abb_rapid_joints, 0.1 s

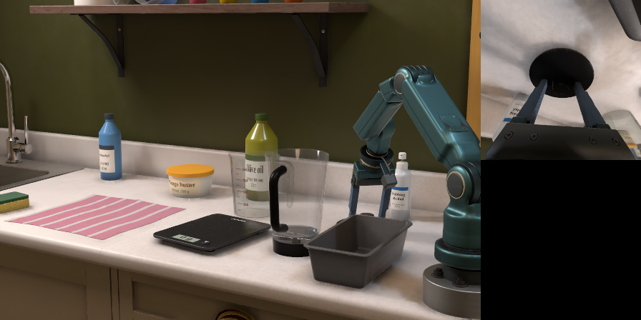R joints 37 43 89 -14 27 27, 298 -305 944, 22 -30 -93, 80 60 0, 56. Camera -284 1220 1391, 50 -84 -19, -86 -51 -1
MoveAbsJ [36.9,43.2,88.9,-13.6,27.3,27.2], vmax, fine, tool0;
g_MoveTo 55.7;

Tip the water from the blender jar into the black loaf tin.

MoveAbsJ [36.8,42.3,89.0,-13.3,28.1,27.0], vmax, fine, tool0;
